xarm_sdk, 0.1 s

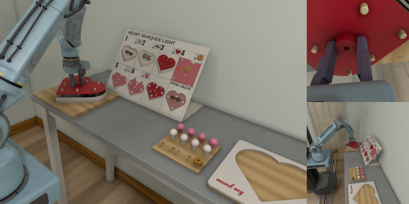R 503 247 865, 0 -1 -100, -100 2 0, 31. Base. Camera -73 -570 1303, 73 50 -47, 60 -80 6
arm.set_servo_cartesian([502.9, 246.6, 865.4, 179.9, -0.3, -91.0])
arm.set_gripper_position(368)
base.move(0.0, 0.0, 0.0)

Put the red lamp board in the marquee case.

arm.set_servo_cartesian([502.5, 246.2, 854.5, 180.0, -0.3, -91.0])
arm.set_gripper_position(0)
